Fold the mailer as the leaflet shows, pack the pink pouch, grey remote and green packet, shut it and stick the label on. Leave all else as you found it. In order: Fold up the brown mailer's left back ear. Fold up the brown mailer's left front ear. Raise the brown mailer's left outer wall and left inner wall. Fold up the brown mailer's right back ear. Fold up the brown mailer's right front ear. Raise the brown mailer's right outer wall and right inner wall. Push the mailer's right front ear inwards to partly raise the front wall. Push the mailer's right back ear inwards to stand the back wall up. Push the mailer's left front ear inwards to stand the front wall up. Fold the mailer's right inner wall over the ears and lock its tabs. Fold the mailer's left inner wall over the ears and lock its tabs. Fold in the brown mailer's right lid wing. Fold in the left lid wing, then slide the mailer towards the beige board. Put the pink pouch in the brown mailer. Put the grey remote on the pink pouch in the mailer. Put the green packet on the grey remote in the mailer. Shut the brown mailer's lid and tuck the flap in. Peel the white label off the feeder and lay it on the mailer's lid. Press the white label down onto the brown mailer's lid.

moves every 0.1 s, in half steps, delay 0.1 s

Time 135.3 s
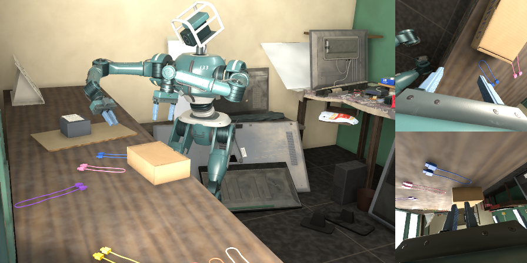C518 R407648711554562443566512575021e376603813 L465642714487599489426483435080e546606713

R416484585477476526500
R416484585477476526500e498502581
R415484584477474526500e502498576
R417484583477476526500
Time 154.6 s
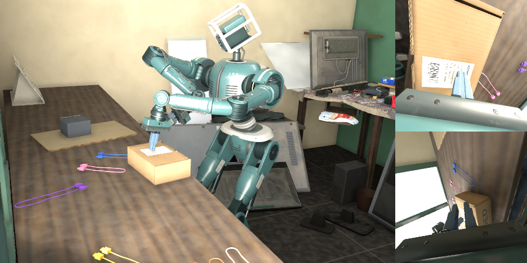C518 R465647705427550453542587527014e451578761 L459658659483598489418479447000e542611663

L493526495
hold
hold
hold
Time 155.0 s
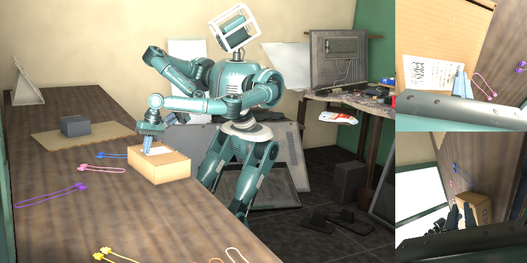C518 R465647705427550453542587527014e451578761 L453660655482598489418479447000e538612666

L502510499500500500500
hold
R499502498
hold
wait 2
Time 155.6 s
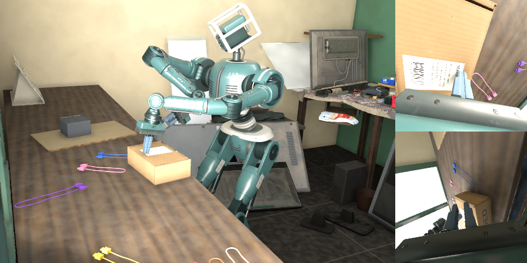C518 R465647705427550453542587527014e451578761 L453660655482598489418479447000e538612666

R497472499500502500540 L512468493500500500540
R497448499501502502540 L528432485500500500540
R500456500501500502540 L556428473500500500540
L583454460500500500540
